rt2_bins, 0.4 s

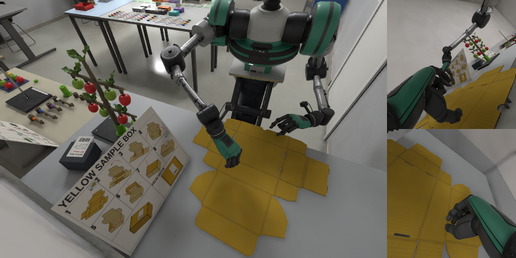R 554 -10 857, 0 0 -100, 38 92 0, 5, tips 15 37 125, 21 56 125, 4 57 126, -12 58 121, -27 60 109. L 344 145 856, 45 -65 -61, -35 50 -79, 45, tips 13 -6 122, 15 -88 122, 6 -43 75, -10 -41 66, -21 -39 60. Base. Camera 959 32 1497, -60 -28 -75, -36 93 -6

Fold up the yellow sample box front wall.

0 128 128 128 128 128 128 242 128 128 128 128 128 128 128 128 128 128 128 128 128 128 128 128 128 128 128 128 128 136 128 128 128 128 128 128 128 128 128 128 128 128 128 128 128 88 179 112
